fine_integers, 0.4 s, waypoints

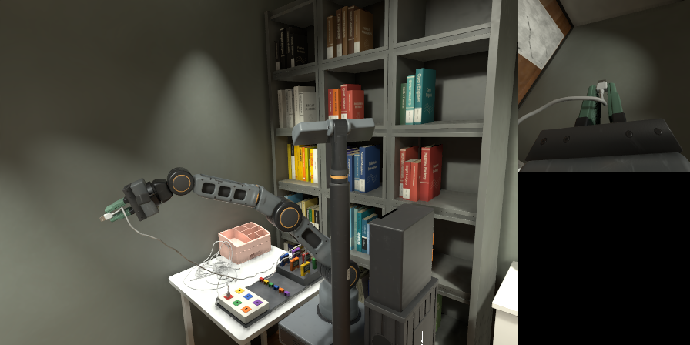R 318 632 544, 36 87 -33, 13 30 95, 15. Base. Camera -495 832 762, 74 -65 -18, -67 -74 -6
31840,63241,54398,4654,23439,16707,1464,0,0,0

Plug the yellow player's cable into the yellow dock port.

35950,65959,42884,5402,24983,14389,537,-2,0,4
